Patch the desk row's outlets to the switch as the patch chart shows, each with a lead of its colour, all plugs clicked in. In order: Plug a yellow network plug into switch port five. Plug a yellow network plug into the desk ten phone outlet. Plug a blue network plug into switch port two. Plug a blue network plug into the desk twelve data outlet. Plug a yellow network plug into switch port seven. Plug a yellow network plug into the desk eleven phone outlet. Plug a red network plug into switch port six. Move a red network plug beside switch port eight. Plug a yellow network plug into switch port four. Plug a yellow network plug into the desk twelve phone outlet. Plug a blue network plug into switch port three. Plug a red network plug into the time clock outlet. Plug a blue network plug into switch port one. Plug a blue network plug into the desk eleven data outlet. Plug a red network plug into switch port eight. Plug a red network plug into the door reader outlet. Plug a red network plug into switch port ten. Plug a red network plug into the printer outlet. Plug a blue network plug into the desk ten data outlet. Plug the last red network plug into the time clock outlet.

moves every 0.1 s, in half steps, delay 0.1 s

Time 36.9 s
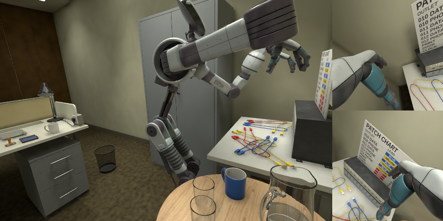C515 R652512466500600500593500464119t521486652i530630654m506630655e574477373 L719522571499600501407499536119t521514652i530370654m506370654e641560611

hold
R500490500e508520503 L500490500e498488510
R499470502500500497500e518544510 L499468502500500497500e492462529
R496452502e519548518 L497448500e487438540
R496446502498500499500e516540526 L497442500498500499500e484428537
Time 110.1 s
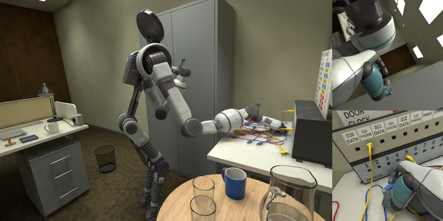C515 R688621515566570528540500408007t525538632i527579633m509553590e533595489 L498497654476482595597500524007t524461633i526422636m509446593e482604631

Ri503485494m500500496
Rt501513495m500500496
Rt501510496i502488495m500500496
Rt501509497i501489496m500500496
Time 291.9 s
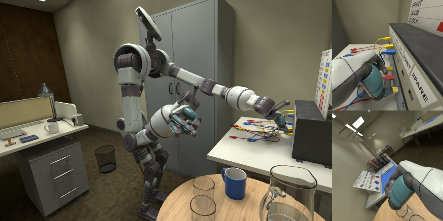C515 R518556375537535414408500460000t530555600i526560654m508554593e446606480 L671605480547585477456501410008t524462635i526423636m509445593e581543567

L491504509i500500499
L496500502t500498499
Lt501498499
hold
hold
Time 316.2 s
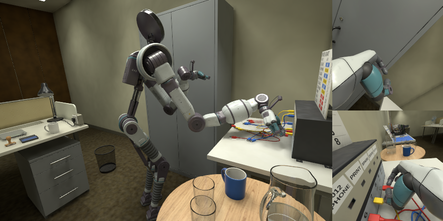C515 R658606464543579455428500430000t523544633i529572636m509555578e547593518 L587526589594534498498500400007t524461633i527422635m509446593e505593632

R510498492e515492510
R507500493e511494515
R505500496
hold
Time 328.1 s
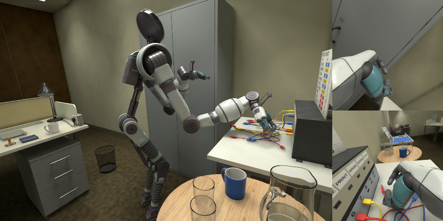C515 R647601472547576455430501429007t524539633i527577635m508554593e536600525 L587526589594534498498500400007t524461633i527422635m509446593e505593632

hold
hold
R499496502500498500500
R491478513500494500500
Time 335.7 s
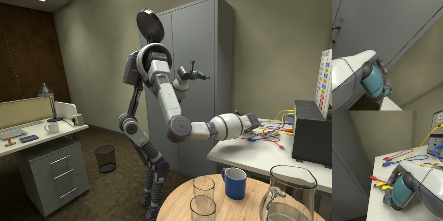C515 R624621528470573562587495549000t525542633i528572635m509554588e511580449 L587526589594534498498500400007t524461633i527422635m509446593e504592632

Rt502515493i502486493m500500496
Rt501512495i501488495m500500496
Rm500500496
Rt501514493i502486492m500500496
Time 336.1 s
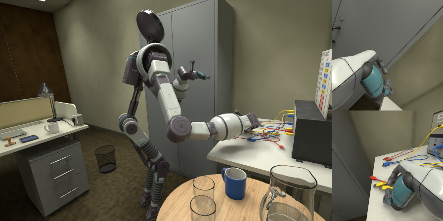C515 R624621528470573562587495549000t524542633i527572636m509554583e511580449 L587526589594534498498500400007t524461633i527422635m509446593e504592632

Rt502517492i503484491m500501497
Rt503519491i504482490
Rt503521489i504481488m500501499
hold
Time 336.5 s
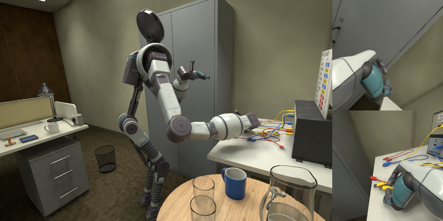C515 R624621528470573562587495549001t524543633i527572636m509555579e511580449 L587526589594534498498500400007t524461633i527422635m509446593e504592632

hold
hold
hold
R500472500
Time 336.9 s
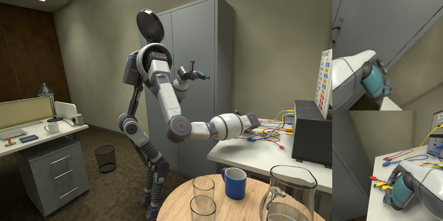C515 R624621528470573562587495549000t524543633i528572636m509555579e511580449 L587526589594534498498500400007t524461633i527422635m509446593e504592632

R503444500500502500500
R507428497500518500500t502518491i503482490
R507428497499536502500t502515493i502485492m500501499
R507436497499548502500t501511495i502489494m500501498
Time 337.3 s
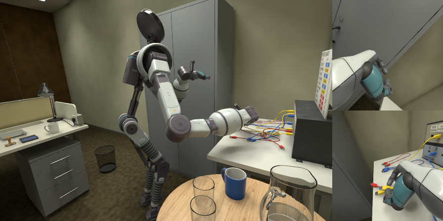C515 R625607528478573565593496536001t524543633i527572636m509556578e508576443 L587527589594534498498500400007t524461633i527422635m509446593e504592633

R507448500500554500500t502513494i503487493m500500499e445510495
R509460501500556500500t502515493i503485492e442534523
R510466502498558499500t502517492i503484491m500500501e448556554
R514470500498558499500t503519490i503482489e457572582
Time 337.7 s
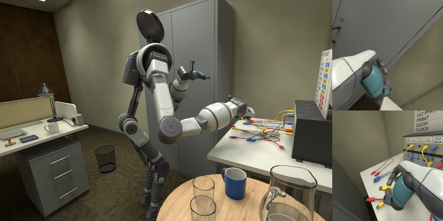C515 R629597528506574567600497495001t524543634i528572636m509556578e496582447 L587526589594534498498500400007t524461633i527422635m509446593e505592632

R517474500497560500500t503520489i503480488
R520478499497560500500
R522482500497560500500
R524488500497558500500
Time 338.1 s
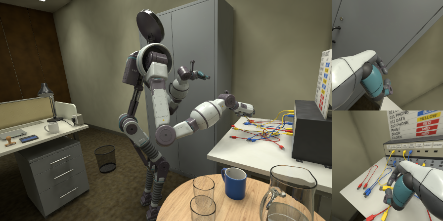C515 R634592526534574558588497453001t523543634i527572636m509556578e492598472 L587526589594534499498500400007t524461633i527422635m509446593e505593632

R526492501498558503500
R526496498498560503500e527542636
R526500498496560502500e539522598
R527502499498560503500e554508559
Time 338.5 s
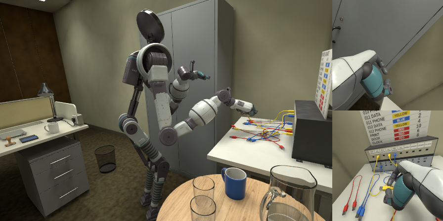C515 R640591525554575538560498420001t523543634i527572636m509556578e497607498 L587526589594534499499500400007t524461633i527422635m509446593e505593632

R529504496498560503500e566500546
R529506493498560503500e574494537
R529508496498560503500e577492547
R529510496499558504500e586486545
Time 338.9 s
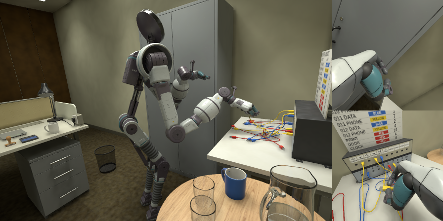C515 R646592522564576512519499402001t523543634i527572636m509556578e512606506 L587526589594534499499500400007t524461633i527422635m509446593e505592632

R531510495499558504500e586484555
R531510490499560504500e582480574
R533512491499560504500e581476586
R536512491499560504500e579470599
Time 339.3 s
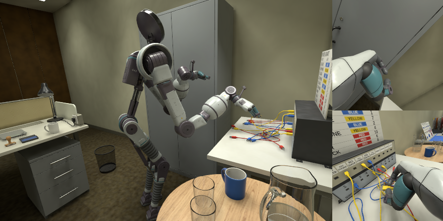C515 R653594518562577484476499403001t523543634i527572636m509556578e529602520 L587526589594534499499500400007t524461633i527422635m509446593e505592632

R538516487500560503500e581462598
R542516485500558503500e589450579
R548522477502554504500e595442556
R563532459500538503500
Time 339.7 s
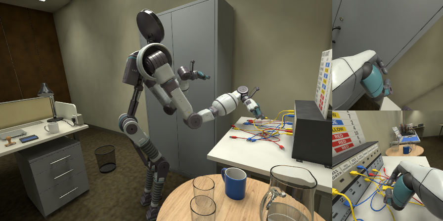C515 R661598513549578460437500422001t523543634i527572636m509556578e547593537 L587526589594534499498500400007t524461633i527422635m509446593e505592632

R576540443500518503500
R573538441
R564528447
R547520460501498498500
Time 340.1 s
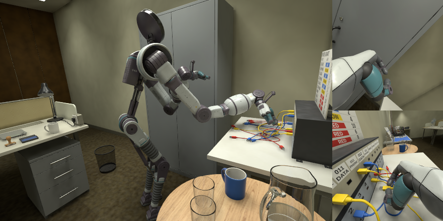C515 R676606501544578456431498428001t523543634i527572636m509556578e561583535 L587527589594534498498500400007t524461633i527422635m509446593e505593632

R536512474
R519506487
hold
hold
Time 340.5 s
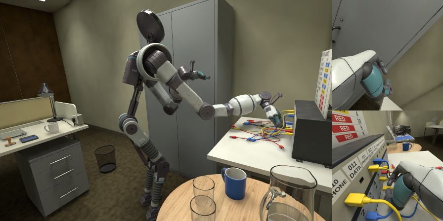C515 R681607497545578456431499428001t523543634i527572636m509556578e565580534 L587527589594534498498500400007t524461633i527422635m509446593e505593632

Rt503517491i503483490
Rt503513494i503486493m500500498
Rt501510496i499490495m500500499
Rt502510495
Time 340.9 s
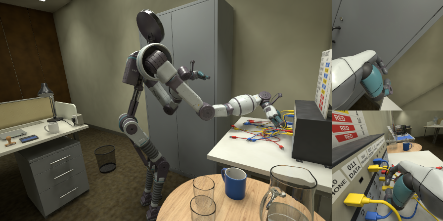C515 R681607497545578456431499427000t522543634i530571636m509556577e564580534 L587527589594534498498500400007t524461633i527422635m509446593e505593632

Ri499490494m500500501
hold
hold
R505494496496496492500
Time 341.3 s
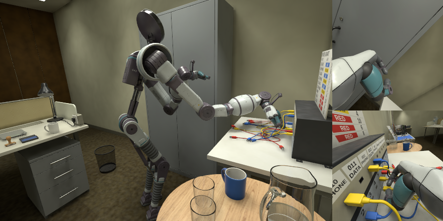C515 R681607497545578456431499427001t522542634i528571636m509556578e564580534 L587526589594534498498500400007t524461633i527422635m509446593e505593632

R506488495490494486500
R503490495492496490500t503513495i501488494
hold
Rt503513494
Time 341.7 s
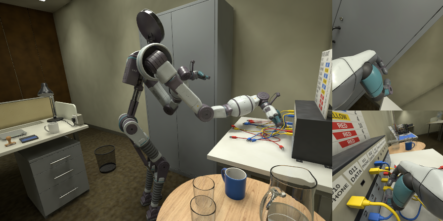C515 R682605496551573454433500426001t522542634i527571637m509556578e562582532 L587526589594534498498500400007t524461633i527422635m509446593e505593632

Rt504514493i503487492
R500500500499498502500
R503500500496496502500
R505500496492494504500i502487493
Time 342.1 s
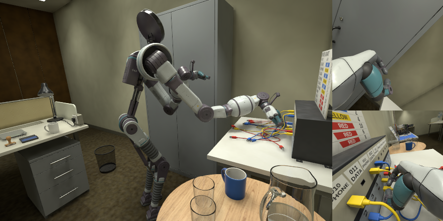C515 R683605496551573454434499425001t522542634i528571637m509556578e562583532 L587526589594534498498500400007t524461633i527422635m509446593e505593632

R506500495
R509500494497498500500t504515493i502486492
R509498494
R500500500t504517492i502484491
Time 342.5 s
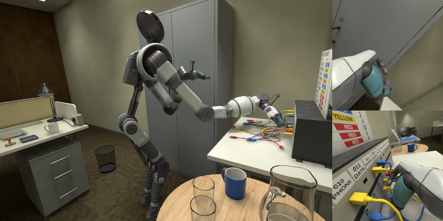C515 R684605495551572453436496423001t522543634i528571637m509556578e562582531 L587526589594534498498500400007t524461633i527422635m509446593e504593632

Rt504518491i502483490m500500501
hold
hold
Ri504482489
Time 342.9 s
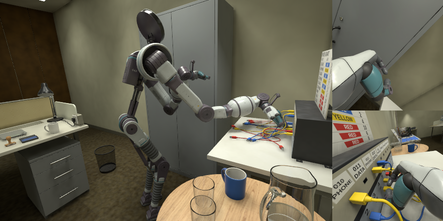C515 R684606495551572453436496423001t522543634i527571637m509556579e562582531 L587526589594534498498500400007t524461633i527422635m509446593e505593632

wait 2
R500498500
R499496502t504515493i503486492m500500499
R500496500t504512495i502489494
R505498496
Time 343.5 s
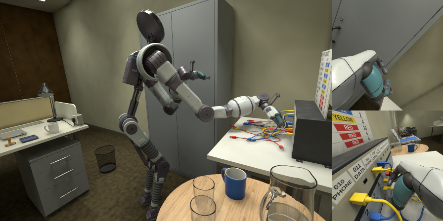C515 R684605496551572453436496423001t522543634i527571637m509556578e562582531 L587527589594534498498500400007t524461633i527422635m509446593e504593632

R507498493t504514493i503487492
R509500494t504516492i503485491
R510500492t504518491i503483490m500500501
Rt504520489i503481488
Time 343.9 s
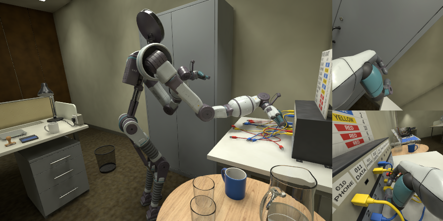C515 R685605495551572453436496423001t522543634i527572637m509556578e563581531 L587526589594534498498500400007t524461633i527422635m509446593e504593632

R502502501t505522488i504479487
hold
hold
Ri504478486
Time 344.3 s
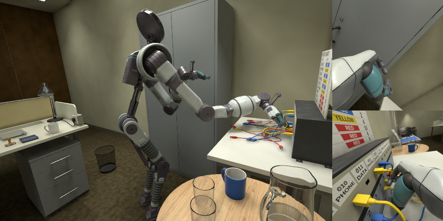C515 R685605495551572453436496423000t521543634i527572637m509556579e563581531 L587526589594534498498500400007t524461633i527422635m509446593e505593632

hold
hold
hold
hold
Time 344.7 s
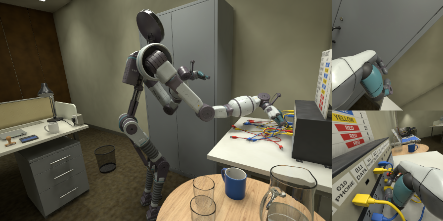C515 R685605495551572453436496424000t522544634i528572637m509556579e563582531 L587526589594534498498500400007t524461633i527422635m509446593e504593632

R503500500500502500500
R503500500500506500500
R504502498502506501500
R508502496
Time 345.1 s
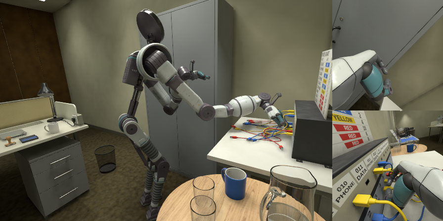C515 R685605495550572451433496426000t522544634i528572637m509556579e565580532 L587526589594534498498500400007t524461633i527422635m509446593e505593632

R509502494500500500500
R509502494
R509502494
hold
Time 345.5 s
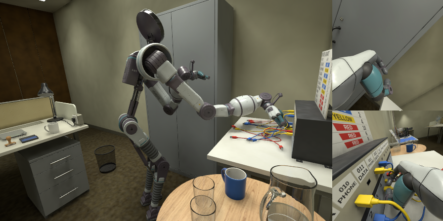C515 R685605494550572451433496426000t522544634i528572637m509556579e565579532 L587526589594534498498500400007t524461633i527422635m509446593e504593632

hold
R505502496
R504502498
Rt504515492i502484490m500499503
Rt503505497i500495495m500498509
Rt503497499i499504498m500500509
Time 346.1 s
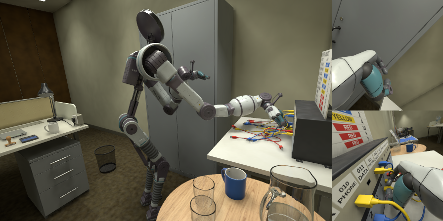C515 R685605494550572451433496426000t521544634i527572637m509555581e565579532 L587526589594534498498500400007t524461633i527422635m509446593e505593632

Rt503496499i499505498m500499510
Rt502495500
Rt500497501i499503500
Rt500500501
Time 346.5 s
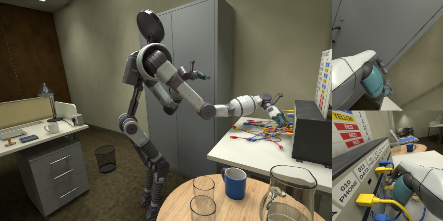C515 R686605494550572451433496426005t524540633i526577635m509554592e566579532 L587527589594534498498500400007t524461633i527422635m509446593e505593632

Rt500501500
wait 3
R497498500
R495496504
R490498508i500499500
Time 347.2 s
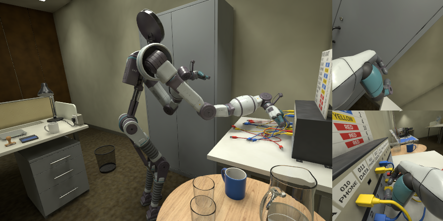C515 R685605494550572451433496426005t524540633i526578635m509554592e565580532 L587527589594534498498500400007t524461633i527422635m509446593e504593632

R486500510
R486502510
R489500509
R493502507i500500501
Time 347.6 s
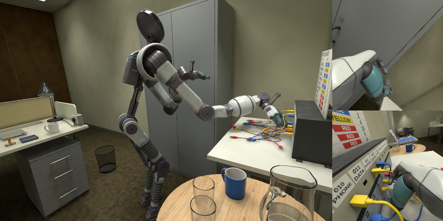C515 R682605496550572452433496426005t524540633i526577635m509554592e563582532 L587526589594534498498500400007t524461633i527422635m509446593e505593632

hold
hold
Ri500500499
hold
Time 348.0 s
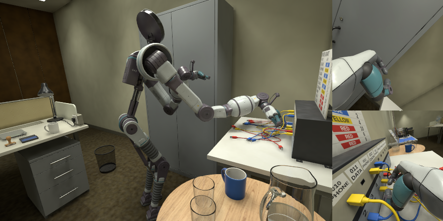C515 R682605497550572451433496426005t524540633i526577636m509554592e562582533 L587526589594534498498500400007t524461633i527422635m509446593e505593632

hold
R500502500500504500500
R499504502500506500500t500501500i500499500
R500508503500506500500t500504500i501496500
R499510502500506500500
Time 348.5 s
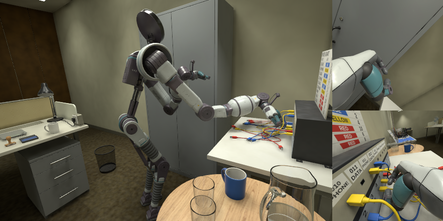C515 R682606497548572450431496428004t525541633i526576635m509554592e564581534 L587526589594534498498500400007t524461633i527422635m509446593e505593632

R499506502t499504500i500496500
R500502500t500503500i500496500
R505500496t500503500i500496500
R509500494t500499500i500501500
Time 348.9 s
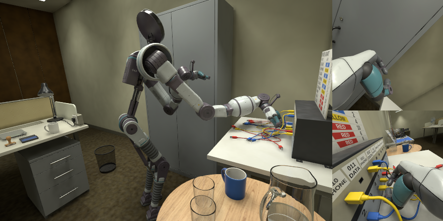C515 R682607497547572449430496429000t524545633i527572635m509554592e564580534 L587527589594534498498500400007t524461633i527422635m509446593e504593632

R512502494t501507496i501493496m500500499
R513502492t502515492i503485492m500500496
R513500492t503520489i504480489
R515500493m500500496
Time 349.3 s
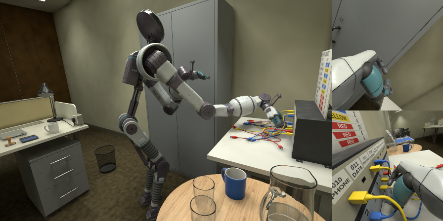C515 R683607496547572449429496429000t523544633i527573636m509554590e566579534 L587526589594534498498500400007t524461633i527422635m509446593e504593632

R516502491m500500496
Rm500500496
R513502492m500500496
hold
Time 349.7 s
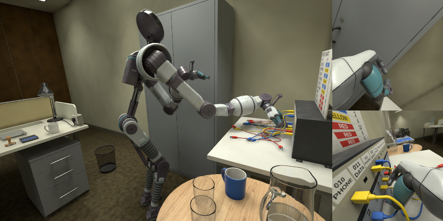C515 R684607496547572449429496429000t523545633i527573636m509554585e567578534 L586526589594534498498500400007t524461633i527422635m509446593e505593632

Rm500500496
hold
hold
R498502499m500501498
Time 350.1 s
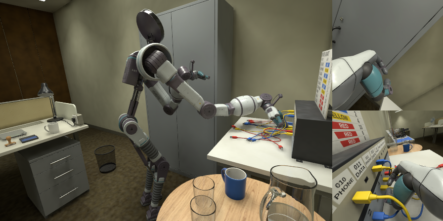C515 R684607495547572449429496429000t523545633i527573636m509554581e567578534 L587526589594534498498500400007t524461633i527422635m509446593e505593632

R491502503
R489502505t503514492i502485491m500500502
Rt501505496i500496496m500500507
R495500504t501497499i500503499m500500507
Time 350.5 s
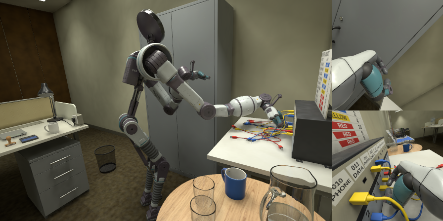C515 R683607496547572449429496429000t524544634i527571636m509555581e565579534 L587527589594534498498500400007t524461633i527422635m509446593e505593632

Rt500496500i499505500m500500508
Ri499506501m500500503
R500500500i500502500m500500506
hold
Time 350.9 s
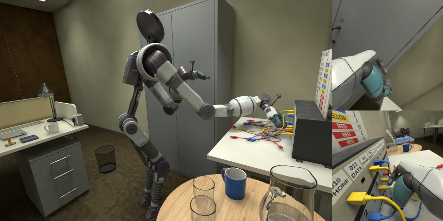C515 R683607496547572449430496429004t524541633i526576635m509554589e565580534 L587526589594534498498500400007t524461633i527422635m509446593e504593632

R499498502
R491476506
R482448512
R470418523
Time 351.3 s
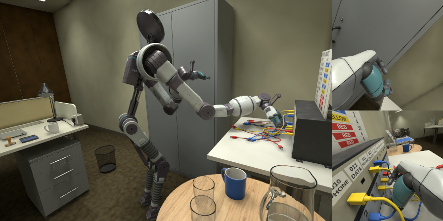C515 R681603497547572449430496429004t524540634i527576635m509554593e564581534 L587527589594534498498500400007t524461633i527422635m509446593e505593632

R459400530t500499500i499501501
R453398533500492500500t500498500i499502501e478518497
R450406533499480502500
R451422529497464500500i500501500
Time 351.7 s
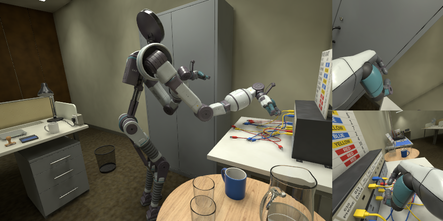C515 R672583504550572452433497425006t524539634i526577636m509554593e558585534 L587527589594534498498500400007t524461633i527422635m509446593e504593633

R453434526497452500500
R453446521497446500500e436546445
R456452521498442499500e437540439
R459460520498442499500e439536438
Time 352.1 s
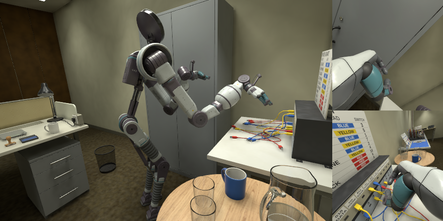C515 R663568510564572472464496407007t524538634i526578636m509554593e545595524 L587527589594534498498500400007t524461633i527422635m509446593e504593632

R459464520498442499500e440528436
R459468520498442499500e441524434
R461472521501440498500e443518431
R462482520501440498500e443516428
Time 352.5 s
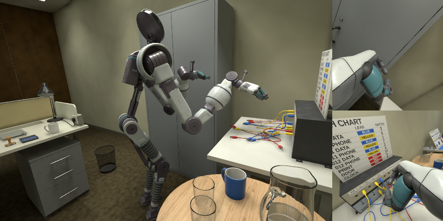C515 R654561516570571502507495400007t524538634i526578636m509554593e532600510 L587527589594534498498500400007t524461633i527422635m509446593e504593632

R460486519501440498500e442510426
R459494520501440498500e442506423
R461498521501440498500e442498418
R463508521503440500500e440494414
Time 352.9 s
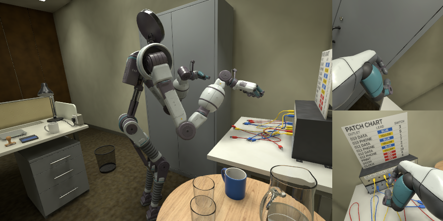C515 R645558522563571532550495413007t524538634i526578636m509554593e520601493 L587527589594534498498500400007t524461633i527422635m509446593e505593632

R466514518503440500500
R470524515503440500500
R474530513503440500500
R478538514503440500500
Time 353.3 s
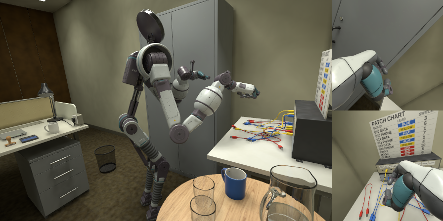C515 R637562527543571556582495443007t524538634i526578636m509554593e509597475 L587526589594534498498500400007t524461633i527422635m509446593e505593632

R482542512503440500500
R484546509504440501500
R488546506504442501500
R491550506503442500500
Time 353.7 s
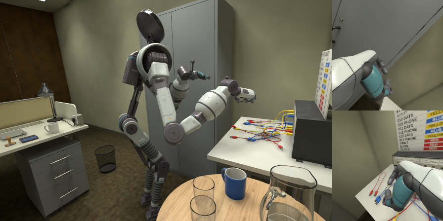C515 R632571531514571569599495485007t524538634i526578636m509554593e505588456 L587526589594534498498500400007t524461633i527422635m509446593e505593632

R495554507502442501500e528458453
R498556506503442502500e542468475
R498558506504442501500e553478491
R498566506502442501500e561484504
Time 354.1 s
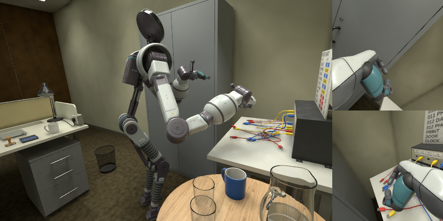C515 R628582534483570570596495528007t524538634i526578636m509554593e513580450 L587526589594534498498500400007t524461633i527422635m509446593e504592632

R501570506502444501500
R501576506502446501500
R501588506500448503500
R501588506499466502500
